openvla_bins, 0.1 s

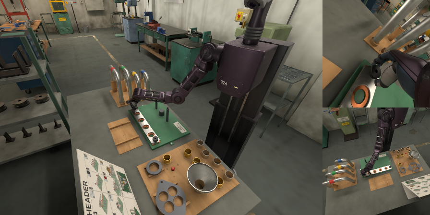R -210 3 1161, -1 80 60, -48 -53 70, 27, tips -4 21 101, 23 57 104, 6 63 106, -7 34 48, -18 35 43. Base. Camera 741, 1 -80 -60

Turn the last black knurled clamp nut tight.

128 127 127 128 128 128 151 131 129 129 128 130 129 127 128 129 127 129 130 128 128 128 128 128 128
